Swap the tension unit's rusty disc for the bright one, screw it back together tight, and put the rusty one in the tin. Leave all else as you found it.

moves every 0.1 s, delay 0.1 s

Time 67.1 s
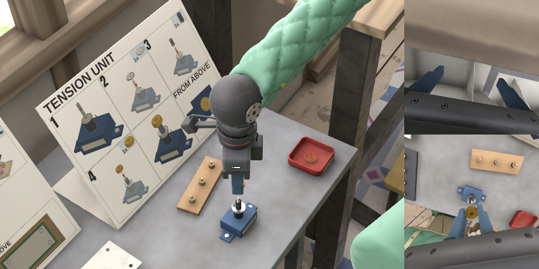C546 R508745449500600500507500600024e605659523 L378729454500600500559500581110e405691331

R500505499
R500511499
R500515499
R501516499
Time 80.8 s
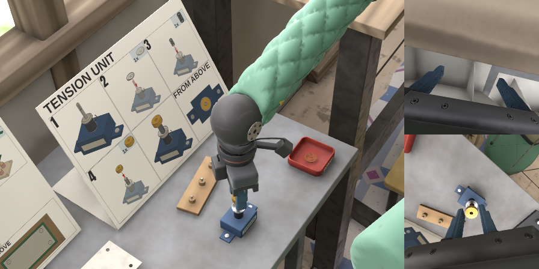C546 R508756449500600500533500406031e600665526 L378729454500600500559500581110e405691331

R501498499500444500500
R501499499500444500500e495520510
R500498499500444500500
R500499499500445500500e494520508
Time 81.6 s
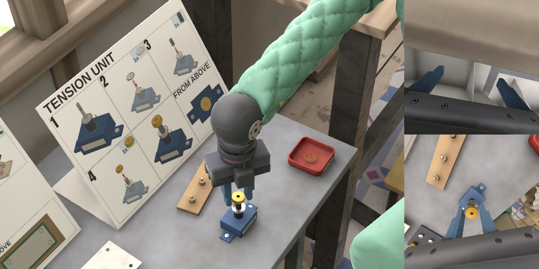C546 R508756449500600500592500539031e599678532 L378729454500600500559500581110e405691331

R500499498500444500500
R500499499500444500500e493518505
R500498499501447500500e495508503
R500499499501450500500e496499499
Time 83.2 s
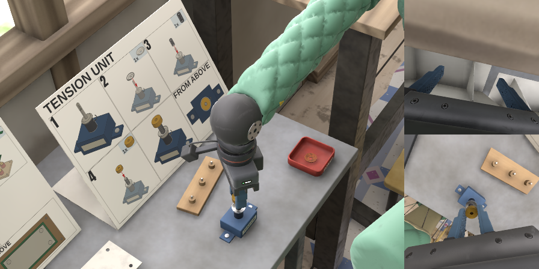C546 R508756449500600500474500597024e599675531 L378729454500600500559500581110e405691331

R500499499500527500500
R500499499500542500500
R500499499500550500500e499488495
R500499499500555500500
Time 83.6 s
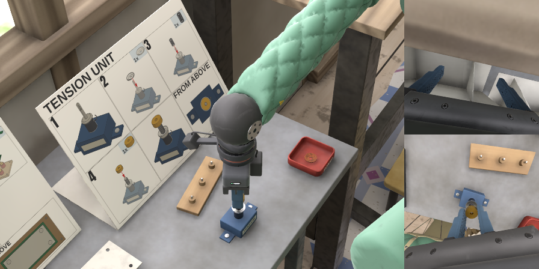C546 R508756449500600500518500598024e599671529 L378729454500600500559500581110e405691331

R500499499500556500500e498486493
R500499499500555500500
R500499499501556500500e497485492
R500499499501556500500
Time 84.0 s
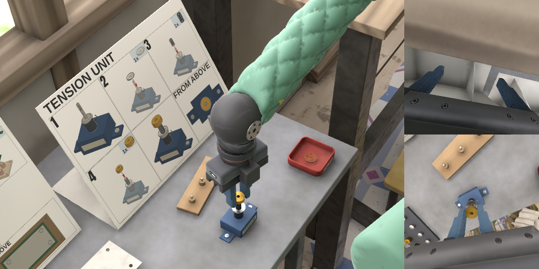C546 R508756449500600500584500554024e600664526 L378729454500600500559500581110e405691331

R500499499500555500500e497484490
R500499499500556500500
R500499499501556500500e495481488
R500499499501557500500
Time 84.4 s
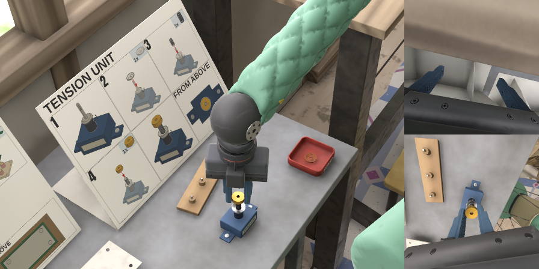C546 R508756449500600499597500476024e601656521 L378729454500600500559500581110e405691331

R500499499501556500500
R500499499500556500500e495478483
R500499499500555500500
R500499499501555500500e493477480
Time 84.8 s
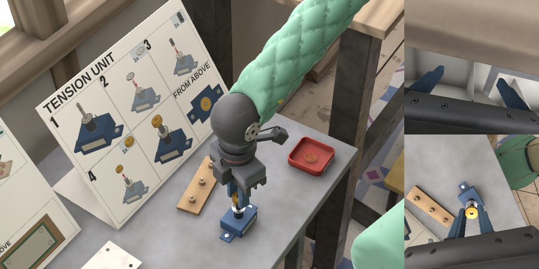C546 R508756449500600499548499412024e601646514 L378729454500600500559500581110e405691331

R500499499501556500500
R500499499501556500500
R500499499501555500500e490472472
R500499499501555500500e490481480
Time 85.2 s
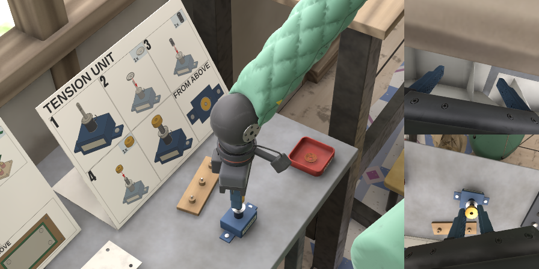C546 R508756449500600500470500405024e600634503 L378729454500600500559500581110e405691331

R500498499500556500500e491492491
R500498499500556500500e493499499
R500498499500556500500e493502502
R500498499501555500500e493503503
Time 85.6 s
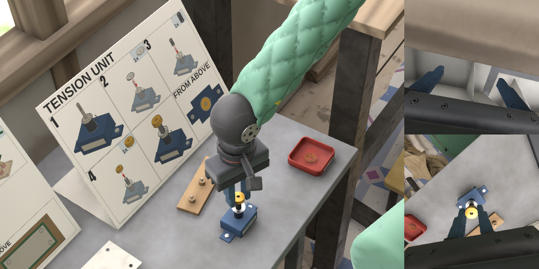C546 R508756449500600500410500457024e599628497 L378729454500600500559500581110e405691331

R500498499501555500500e493504504
R500499498500551500500e494513514
R500499498500544500500e496525527
R500499499500529500500e496525526
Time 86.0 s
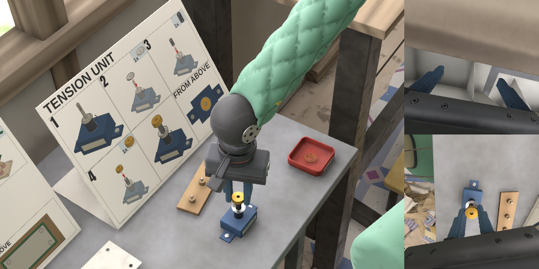C546 R508756449500600500405500532024e599630499 L378729454500600500559500581110e405691331

R500499499500512501500
hold
R500499499500500500500
hold
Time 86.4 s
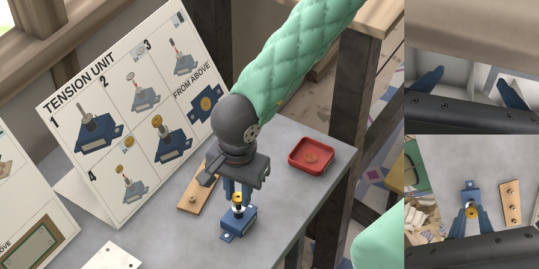C546 R508756449500600500413500549024e600635504 L378729454500600500559500581110e405691331

R500499499500500500510
R500499499500500500507
hold
hold
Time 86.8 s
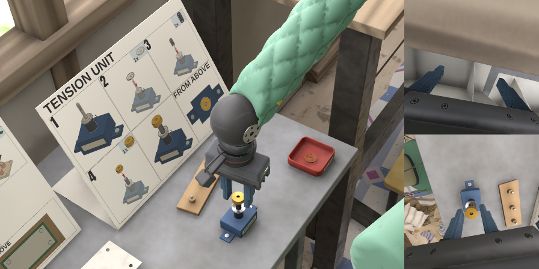C546 R508757449500600500413500549034e600635504 L378729454500600500559500581110e405691331

R501498499500499500500
R501498499500489500500e495523521
R501498499500475500500e496536532
R501500500500462500500
R500499500500453500500e495528522
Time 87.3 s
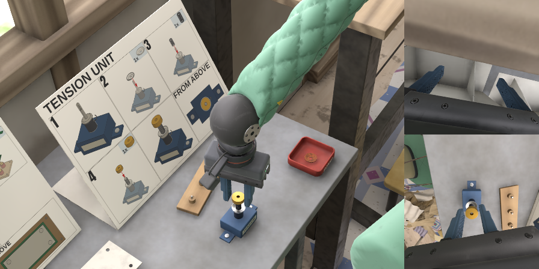C546 R508756448500600500406500533031e601642511 L378729454500600500559500581110e405691331

R500498498500448500500
R501498498500448500500e495527519
R501499499500447500500
R501500499500447500500e495526517
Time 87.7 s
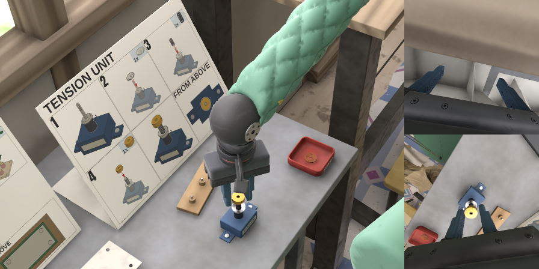C546 R508756449500600500407500463031e601652518 L378729454500600500559500581110e405691331

R500499499500448500500
R500499499500448500500e494521513
R500498499500449500500e495514508
R501499499500450500500
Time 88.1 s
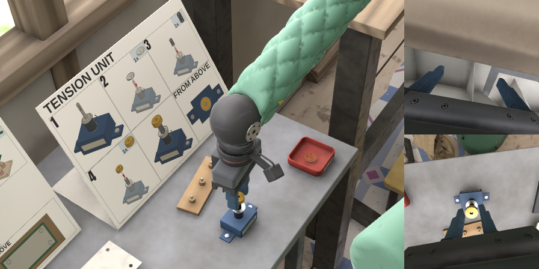C546 R508756449500600500460500409031e600661524 L378729454500600500559500581110e405691331

R500498498500450500500
R500498498500448500500e494519511
R500499499500447500500
R501499500499448500500e496520510
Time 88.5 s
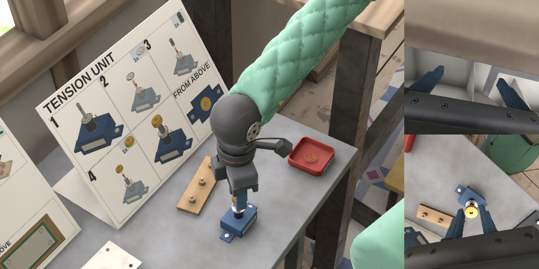C546 R508756449500600501533500406031e600665526 L378729454500600500559500581110e405691331

R501499499500448500500e495520509
R501499499500448500500
R500498498500447500500e494518508
R500498498500447500500
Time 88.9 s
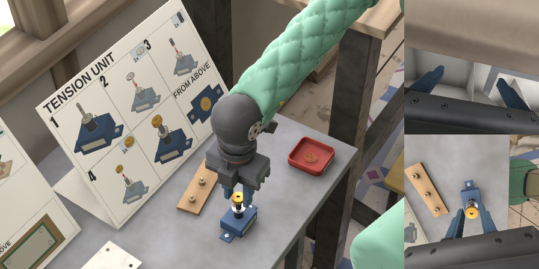C546 R508756449500600500589500455031e600672530 L378729454500600500559500581110e405691331

R500499499500452500500e495505502
R500499499500459500500e498489495
R500498499500472500500
R501498498500487500500
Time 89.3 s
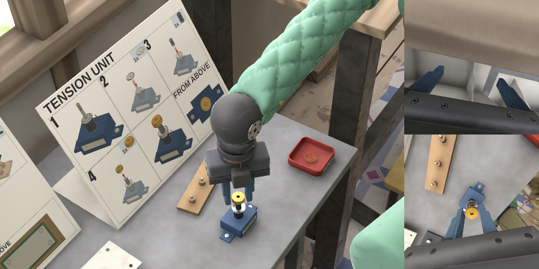C546 R508756449500600500597500522031e599673530 L378729454500600500559500581110e405691331

R501499499500497500500
hold
hold
R500498499500500500481
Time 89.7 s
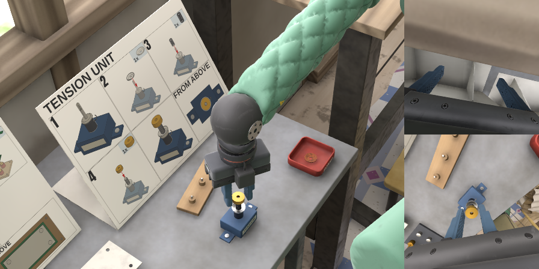C546 R508756449500600500594500534031e600672530 L378729454500600500559500581110e405691331

hold
hold
hold
R500499498501503500500
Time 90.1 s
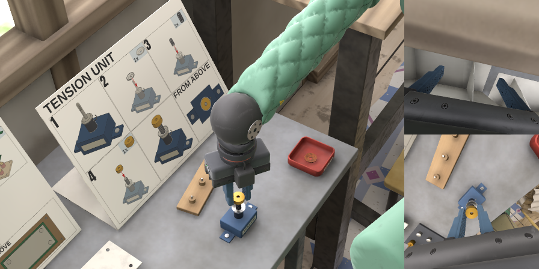C546 R508756449500600500594500534024e600672530 L378729454500600500559500581110e405691331

R500499498500516500500
R500499498500531500500
R500499498500543500500e497489495
R500499498500549500500
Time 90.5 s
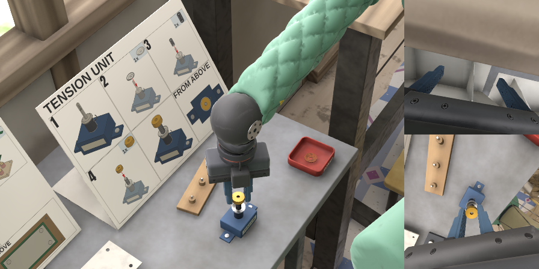C546 R508756449500600500600500504024e600669528 L378729454500600500559500581110e405691331

R500499498500553500500e497487493
R500499498500553500500
R500499498500553500500e496486492
R500499498500553500500
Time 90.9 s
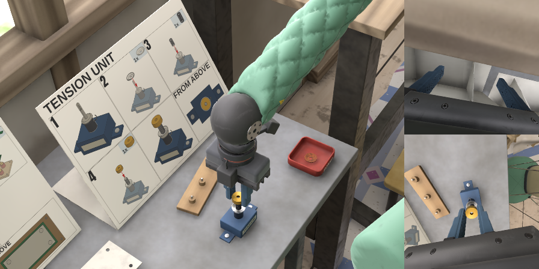C546 R508756449500600500575500434024e601663525 L378729454500600500559500581110e405691331

R500499498500552500500e496484490
R500499499501553500500
R500499499501553500500e495483488
R499500499501552500500
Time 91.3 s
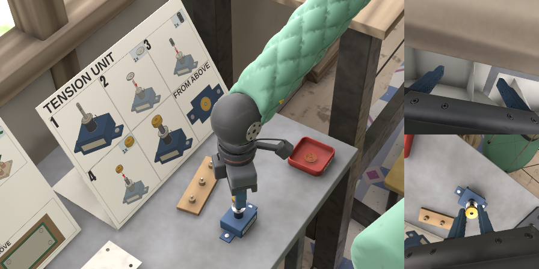C546 R508756449500600500508500400024e601654520 L378729454500600500559500581110e405691331

R499500499500552500500
R499500499500551500500e494485488
R500499499501548500500e494509506
R500499499501544500500e494519514
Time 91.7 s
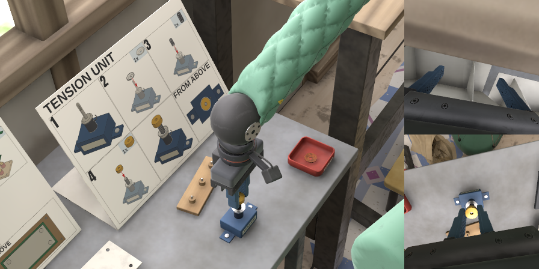C546 R508756449500600500438500422024e601646514 L378729454500600500559500581110e405691331

R500499499500540500500e494508506
R500499499500535501500e494507504
R500499499501533501500e494509506
R500499499500532500500
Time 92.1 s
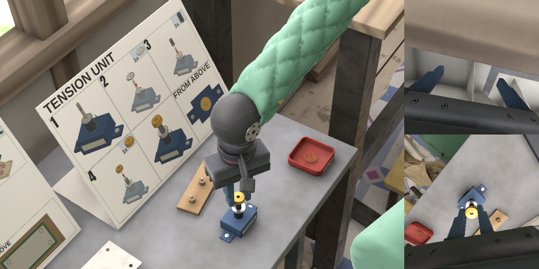C546 R508756449500600500405500468024e601650517 L378729454500600500559500581110e405691331

R500499499500530500500e494495496
R500499499500526500500e494501500
R500499499500515500500
R500499499
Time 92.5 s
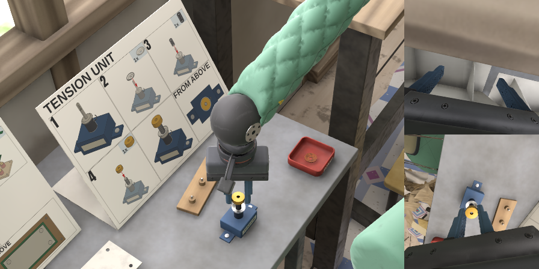C546 R508756449500600500400500507024e601649516 L378729454500600500559500581110e405691331

hold
hold
R500499499501500500518
hold
hold
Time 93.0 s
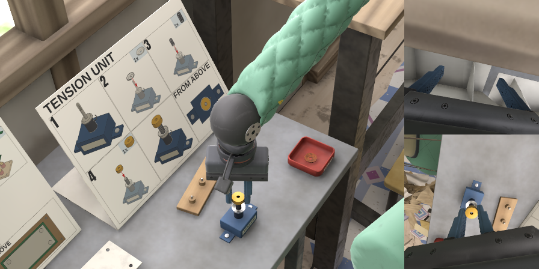C546 R508756449501600500400500508024e601649516 L378729454500600500559500581110e405691331

hold
R501498499
R501493499e499505504
R501486499
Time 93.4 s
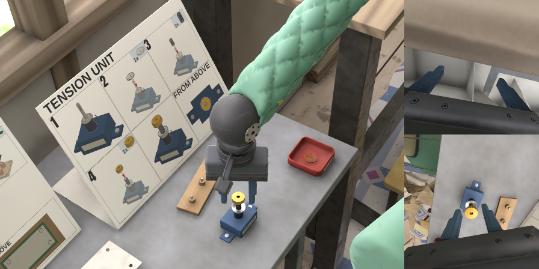C546 R508756449501600500400501508042e600649516 L378729454500600500559500581110e405691331

R501479499
R501473498
R505470495e511497498
R510470492500500500518e513498499
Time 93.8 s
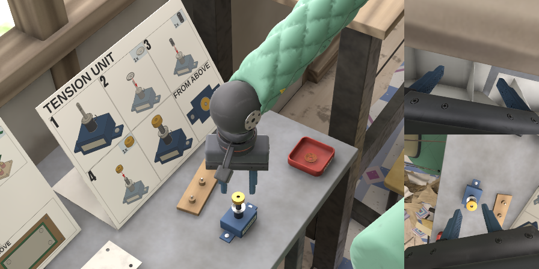C546 R508747449500600500400500508042e605647515 L378729454500600500559500581110e405691331

R516472489
R518473486
R515480488
R510487492
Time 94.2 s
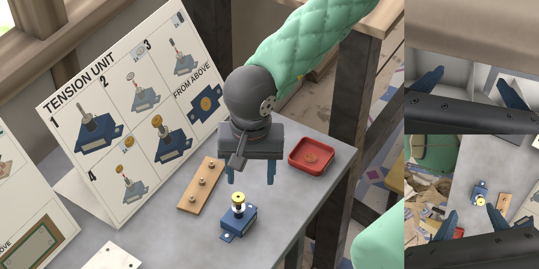C546 R514736444500600501400500508060e613645512 L378729454500600500559500581110e405691331

hold
hold
R500499499
hold
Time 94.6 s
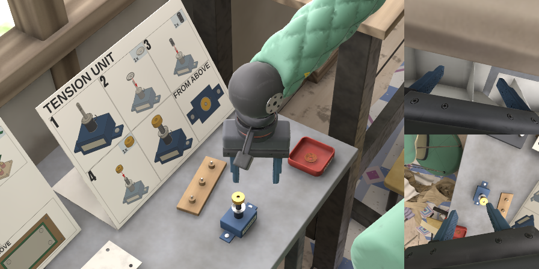C546 R516734443500600500400500508060e615644511 L378729454500600500559500581110e405691331

hold
hold
R501499499
R502499499
hold
